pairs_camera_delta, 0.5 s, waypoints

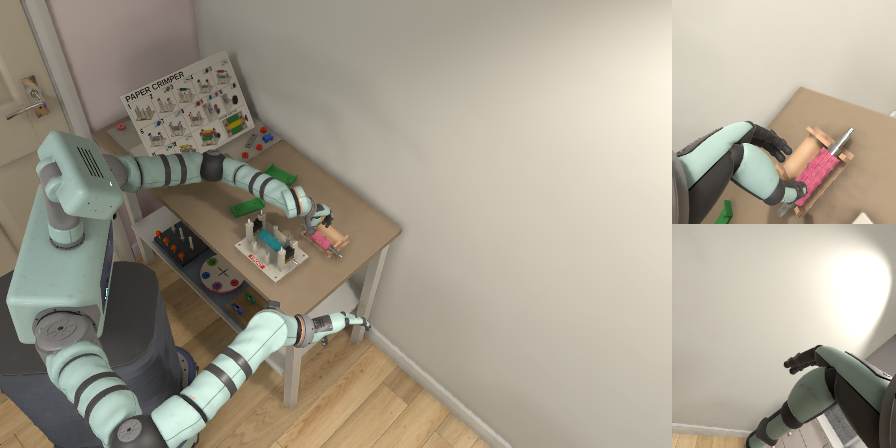R 19 234 1164, 38 47 80, 89 -44 -16, 81, tips 13 -10 103, 18 89 104, 3 90 105. L -50 10 1625, -10 61 78, -74 48 -47, 36, tips 13 -15 105, 20 -64 106, 5 -64 105. Base. Camera 1363, 9 -62 -78

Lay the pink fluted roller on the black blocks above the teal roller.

R: rotation rx=-0.1 ry=+0.0 rz=+0.0 index index_x=+0 index_y=+0 index_z=+0 | L: position x=+2 y=+12 z=+24 rotation rx=+0.0 ry=-2.4 rz=-3.5 grip=+1 thumb thumb_x=+0 thumb_y=+0 thumb_z=+0 index index_x=+0 index_y=+0 index_z=+0 middle middle_x=+0 middle_y=+0 middle_z=+0 | base forward=+0 left=+0 turn_left=+0.0
